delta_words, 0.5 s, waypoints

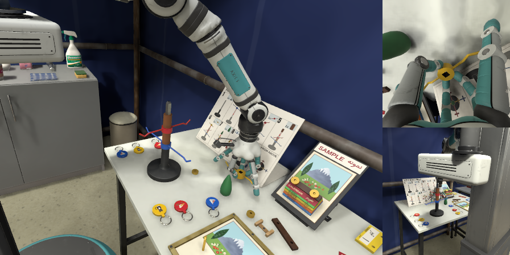R 236 500 659, 5 100 4, 82 -7 57, 31, tips 0 -24 146, 101 -33 139, 14 18 146, -14 19 146, -104 -34 136. Base. Camera 1291, 5 45 89, 99 -11 0

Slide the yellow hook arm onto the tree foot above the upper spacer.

R left 50 up 99 near 14 tipnear 1 cw 1 tipleft 5 close 15t500508496i494502503m496495497r504495497l513504508
